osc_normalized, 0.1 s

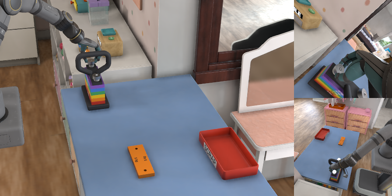R 480 333 154, 0 0 -100, 100 -1 0, 24, tips 13 21 104, 20 58 105, 5 57 105. Base. Camera 202 -1485 1081, 24 82 -52, 96 -27 2

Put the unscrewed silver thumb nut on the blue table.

[-0.002, 0.001, 0.014, 0.000, 0.000, 0.000, 0.76, 0.000, 0.000, 0.000, 0.000, 0.000, 0.000, 0.000, 0.000, 0.000, 0.000, 0.000, 0.000]
